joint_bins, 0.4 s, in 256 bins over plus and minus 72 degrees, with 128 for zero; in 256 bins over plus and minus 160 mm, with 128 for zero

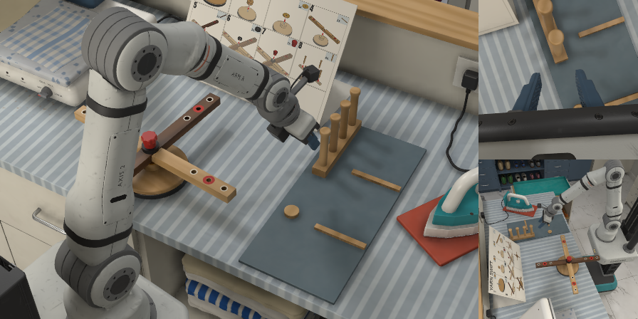R joints 7 11 125 0 14 0, 567 -65 151, 49 -6 -87, -13 -99 0, 46. Torso joints 510. Camera -427 -718 1261, 55 45 -70, 62 -78 -2

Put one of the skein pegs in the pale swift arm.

128 139 122 128 124 128 106 128
